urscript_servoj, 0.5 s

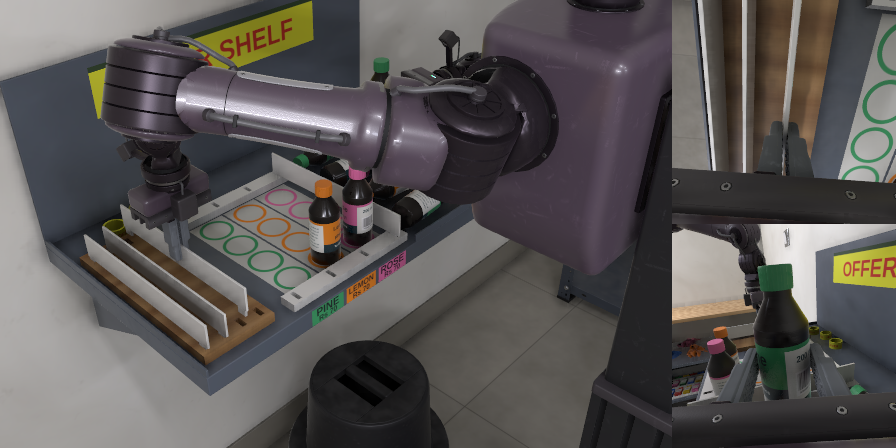R joints 82 70 -121 101 27 46 -104, 502 -150 171, 26 97 -1, 97 -26 0, 48. L joints 108 45 -124 89 -69 13 -48, 527 290 70, 0 0 -100, 0 -100 0, 3. Torso joints 770. Base. Camera -314 784 743, 59 -58 -56, -71 -70 -2
servoj([1.4317, 1.2263, -2.1162, 1.7598, 0.4787, 0.8022, -1.8150]) # right
rq_move(144) # right
servoj([1.8820, 0.7866, -2.1634, 1.5525, -1.2055, 0.2198, -0.8319]) # left
rq_move(248) # left
set_torso([0.770])
set_base([0.000, 0.000, 0.0000])

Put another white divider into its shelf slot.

servoj([1.4345, 1.2292, -2.1156, 1.7634, 0.4773, 0.8019, -1.8143]) # right
rq_move(160) # right
servoj([2.0438, 0.5890, -2.0995, 1.6356, -1.2961, 0.3678, -0.5827]) # left
rq_move(255) # left
set_torso([0.769])
set_base([0.000, 0.000, -0.0004])
